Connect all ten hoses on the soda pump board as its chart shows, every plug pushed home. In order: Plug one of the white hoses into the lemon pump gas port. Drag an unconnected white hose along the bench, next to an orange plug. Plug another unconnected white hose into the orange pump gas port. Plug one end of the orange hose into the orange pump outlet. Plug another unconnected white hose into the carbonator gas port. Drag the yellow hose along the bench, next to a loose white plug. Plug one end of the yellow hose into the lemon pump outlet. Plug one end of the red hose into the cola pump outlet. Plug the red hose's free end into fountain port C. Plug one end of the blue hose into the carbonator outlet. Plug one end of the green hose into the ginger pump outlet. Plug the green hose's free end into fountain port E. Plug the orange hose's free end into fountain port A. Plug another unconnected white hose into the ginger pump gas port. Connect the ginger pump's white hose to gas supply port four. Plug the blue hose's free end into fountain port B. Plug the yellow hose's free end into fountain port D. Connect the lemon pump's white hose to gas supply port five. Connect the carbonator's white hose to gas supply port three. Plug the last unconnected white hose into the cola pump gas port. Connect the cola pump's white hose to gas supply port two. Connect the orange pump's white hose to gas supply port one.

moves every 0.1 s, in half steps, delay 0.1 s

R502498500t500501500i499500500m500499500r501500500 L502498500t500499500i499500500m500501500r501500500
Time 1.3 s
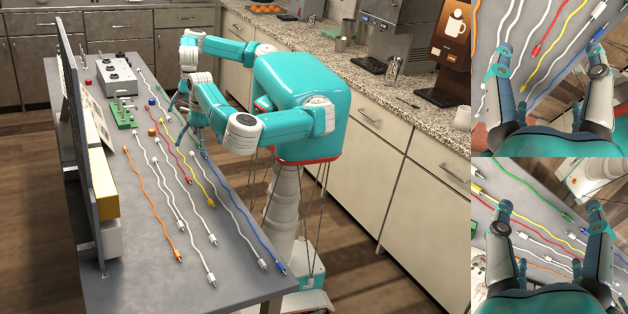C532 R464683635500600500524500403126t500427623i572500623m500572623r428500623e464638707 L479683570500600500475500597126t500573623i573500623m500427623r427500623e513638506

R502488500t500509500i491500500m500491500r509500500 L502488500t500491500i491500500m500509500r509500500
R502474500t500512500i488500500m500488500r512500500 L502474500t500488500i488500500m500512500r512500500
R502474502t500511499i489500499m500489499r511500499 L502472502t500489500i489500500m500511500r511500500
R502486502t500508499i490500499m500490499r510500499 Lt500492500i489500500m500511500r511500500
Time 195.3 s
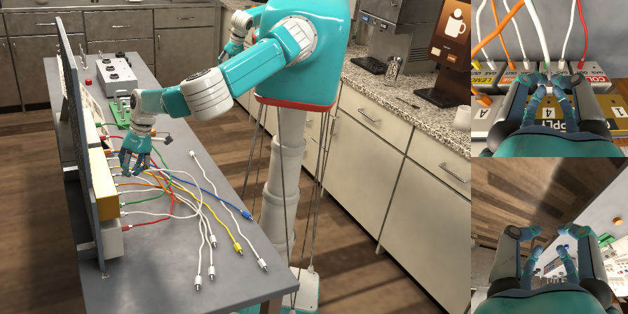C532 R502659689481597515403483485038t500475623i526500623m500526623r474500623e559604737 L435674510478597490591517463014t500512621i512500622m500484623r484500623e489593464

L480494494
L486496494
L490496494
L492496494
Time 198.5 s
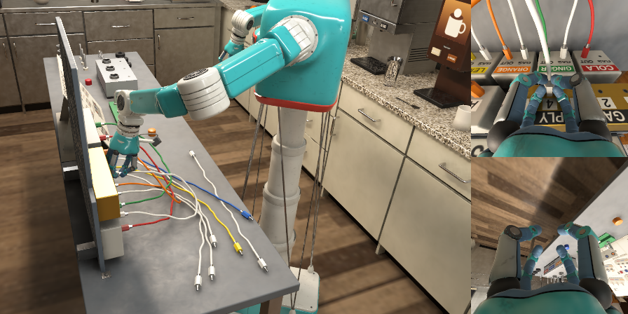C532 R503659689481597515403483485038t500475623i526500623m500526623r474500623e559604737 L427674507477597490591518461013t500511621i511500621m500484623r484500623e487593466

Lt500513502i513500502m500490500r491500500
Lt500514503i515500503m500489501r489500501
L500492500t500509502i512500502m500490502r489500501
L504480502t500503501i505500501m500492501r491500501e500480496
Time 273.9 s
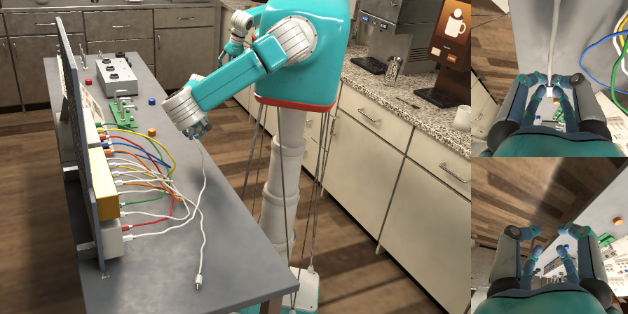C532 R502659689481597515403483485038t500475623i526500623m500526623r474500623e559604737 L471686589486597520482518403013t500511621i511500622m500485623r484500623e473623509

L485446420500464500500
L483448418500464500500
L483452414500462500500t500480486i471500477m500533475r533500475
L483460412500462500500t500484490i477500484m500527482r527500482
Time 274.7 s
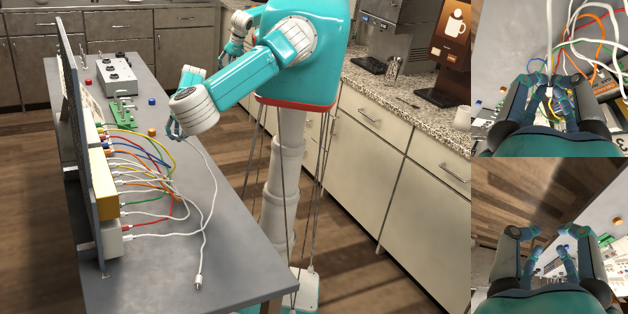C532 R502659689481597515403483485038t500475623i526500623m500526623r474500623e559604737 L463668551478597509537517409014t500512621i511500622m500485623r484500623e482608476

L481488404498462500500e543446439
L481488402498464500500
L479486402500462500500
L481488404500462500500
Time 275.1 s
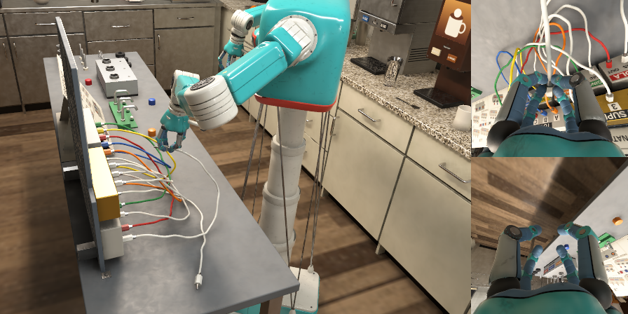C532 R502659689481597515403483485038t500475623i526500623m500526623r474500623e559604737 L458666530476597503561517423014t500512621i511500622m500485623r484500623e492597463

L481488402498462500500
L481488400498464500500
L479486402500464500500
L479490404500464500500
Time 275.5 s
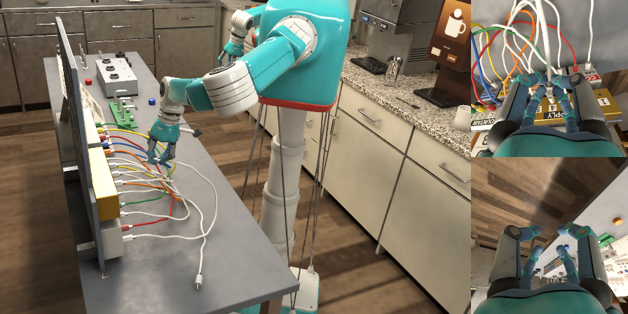C532 R502659689481597515403483485038t500475623i526500623m500526623r474500623e559604737 L453664508477597496580517443014t500512621i511500622m500485623r484500623e502585455

L477504414500468502500
L475518428500474502500
L475534454500486500500
L478542476498494500500
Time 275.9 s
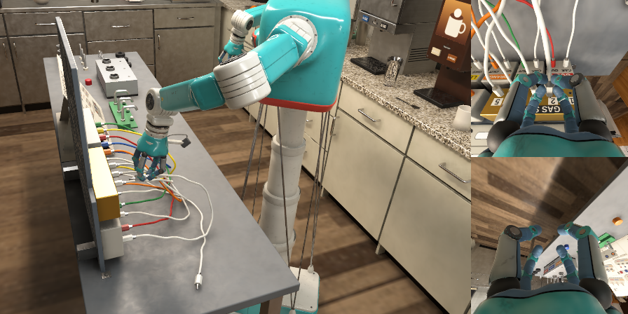C532 R502659689481597515403483485038t500475623i526500623m500526623r474500623e559604737 L448666491477597491591518462014t500512621i511500622m500485623r484500623e507579453

L482540488
L486528492500500500500
L494514496
L500504500
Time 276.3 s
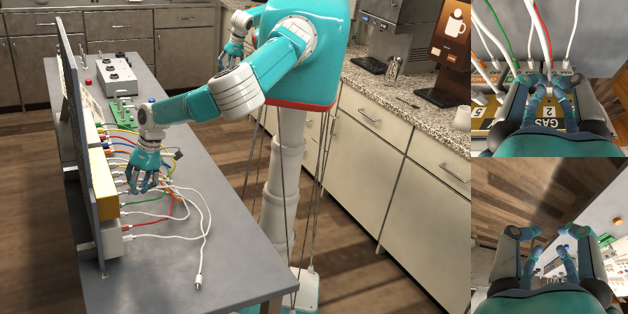C532 R502659689481597515403483485038t500475623i526500623m500526623r474500623e559604737 L444674488478597491591517463014t500512621i511500622m500485623r484500623e505586454

hold
hold
L492494496500502498500
L482492490502502498500
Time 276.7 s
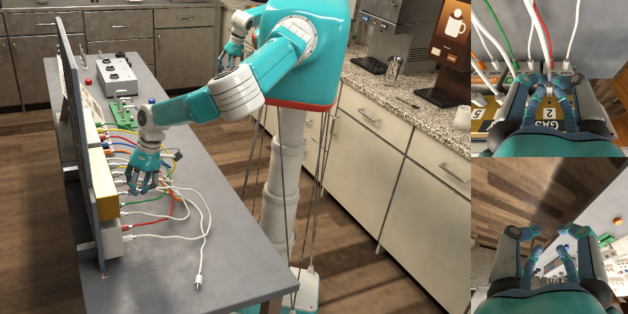C532 R502659689481597515403483485038t500475623i526500623m500526623r474500623e559604737 L444674488478597491591517463014t500512621i511500622m500485623r484500623e505586454

L482494492502502498500
L488496494
L490496496
L492496496
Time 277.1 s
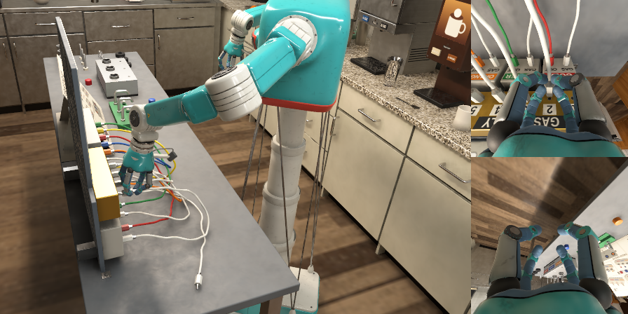C532 R502659689481597515403483485038t500475623i526500623m500526623r474500623e559604737 L440674487479598492591516462014t500512621i511500622m500485623r484500623e503587454

L492498496
L492498496
L492498496
L490498494t500482488i473500480m500530479r530500479
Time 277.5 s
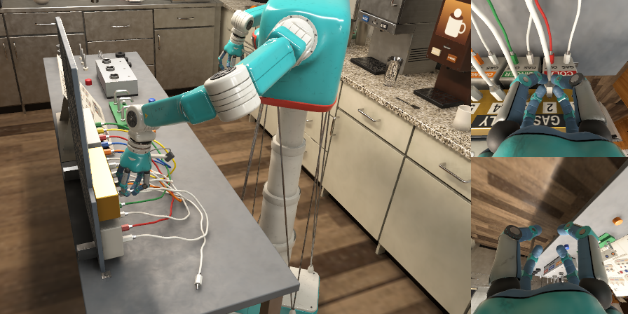C532 R503659689481597515403483485038t500475623i526500623m500526623r474500623e559604737 L439674486480598492591516462014t500512621i511500622m500485623r484500623e503587455

Lt500479485i470500476m500533475r533500475
Lt500477484i468500473m500535472r536500472
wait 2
L488496494
L482496490
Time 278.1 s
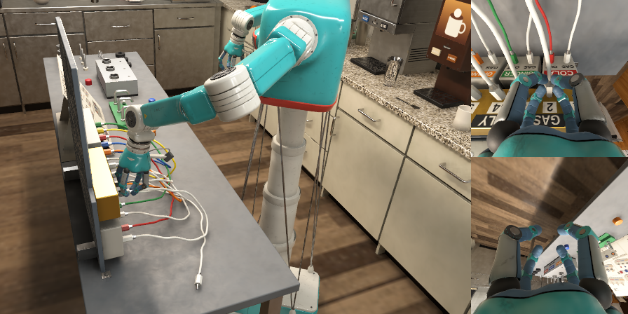C532 R503659689481597515403483485038t500475623i526500623m500526623r474500623e559604737 L438674486480598492591516462013t500511621i511500622m500485623r484500623e502587455

L482498490
L480496488
L480496490498500506500
L478496490496498508500
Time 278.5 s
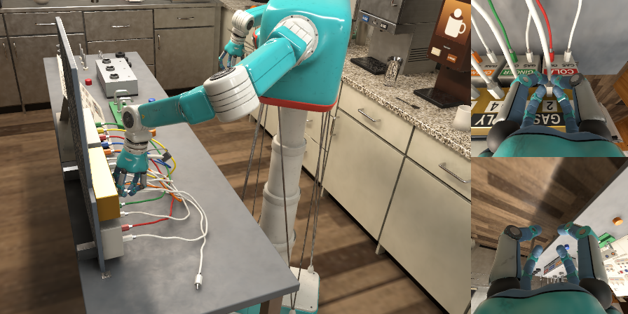C532 R503659690481597515403483485038t500475623i526500623m500526623r474500623e559604737 L437674485480598492591515462013t500511621i511500622m500485623r484500623e502588455

hold
L484496492498500504500
hold
hold
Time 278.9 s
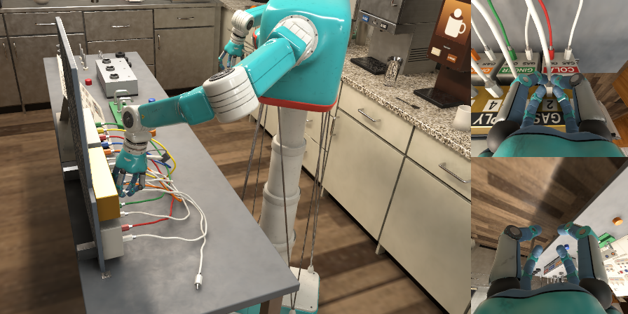C532 R503659689481597515403483485038t500475623i526500623m500526623r474500623e559604737 L436674485478597491591517462013t500511621i511500622m500485623r484500623e502588455

hold
L492496494t500480486i471500477m500532475r533500475
L498496498t500493494i486500490m500518488r518500488
L500496498t500508500i506500499m500498498r498500498
Lt500513502i514500502m500490501r491500501
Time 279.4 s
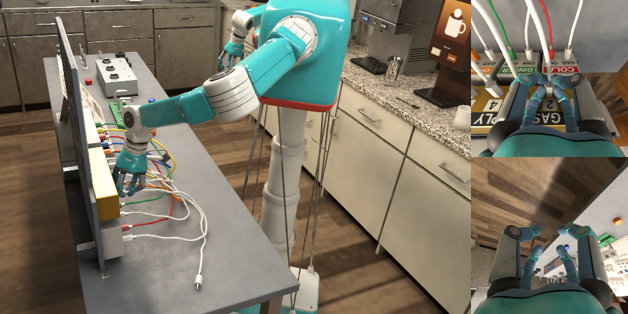C532 R503659689481597515403483485038t500475623i526500623m500526623r474500623e559604737 L436674485477597490591517462014t500512621i511500622m500485623r484500623e502588455

Lt500514503i515500502m500489501r490500501
L500492498t500509502m500489501r489500501
L504480500t500503501i504500501m500492501r491500501
L512466504
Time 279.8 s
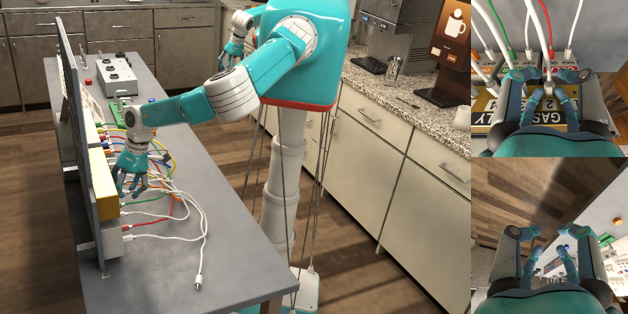C532 R503659689481597515403483485038t500475623i526500623m500526623r474500623e559604737 L436674485477597490591518462037t500526623i525500623m500476623r477500623e502588455

L530452506500496500500i499500500r495500500
L550448503500490500500t500499500m500502500r501500500
L562464483500480500500m500503500r503500500
L566490465502470500500m500503500r504500500
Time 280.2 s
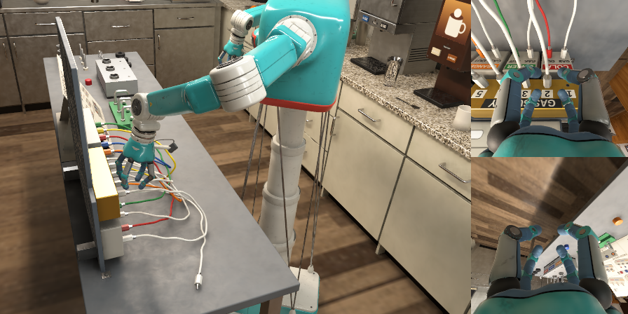C532 R502659689481597515403483485038t500475623i526500623m500526623r474500623e559604737 L442665486477597489592518465041t500526624i526500623m500471624r471500623e506580453

L563512457502464498500m500502500
L559522457500464498500
L556530459500464500500
L554538461500464500500
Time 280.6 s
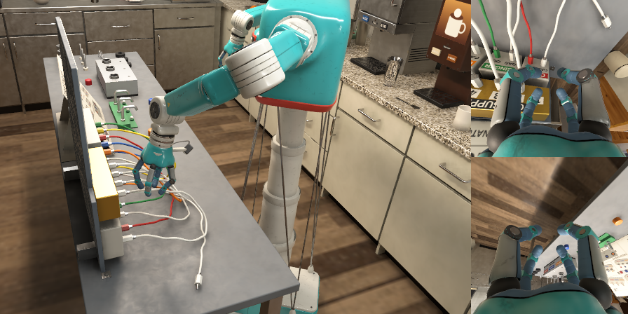C532 R502659689481597515403483485038t500475623i526500623m500526623r474500623e559604737 L456666477481597485598518489038t500525624i525500623m500474623r474500623e513572451

L550544463500466500500
L548548463500466500500
L548552465500464500500
L548552467500464500500
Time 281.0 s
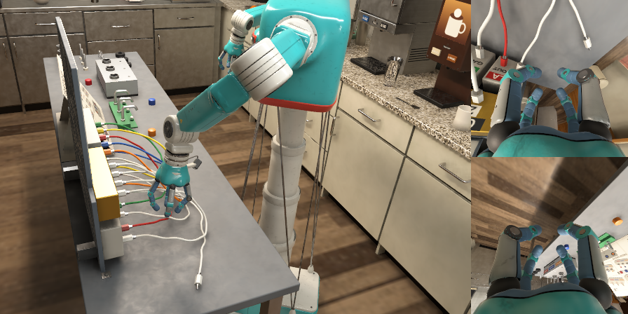C532 R502659689481597515403483485038t500475623i526500623m500526623r474500623e559604737 L467676469485597480597518515037t500525624i525500623m500474623r475500623e516572450

L546552467500464500500
L546552465500464500500e502528498
L546552465500464500500e502526498
L546552467500466500500
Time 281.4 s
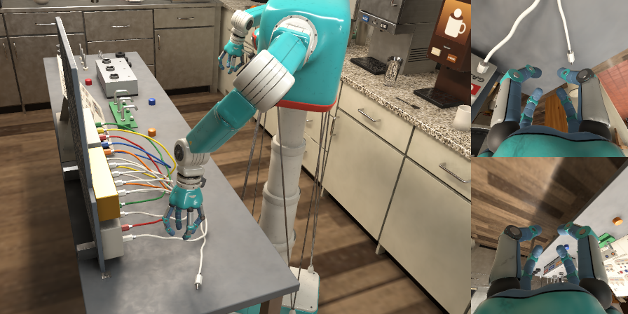C532 R502659689481597515403483485038t500475623i526500623m500526623r474500623e559604737 L477688462491597478589517541037t500525624i525500623m500474623r475500623e517578449

L542546469500470500500
L536538476500474500500
L526528482498480500500
L516518488498488500500
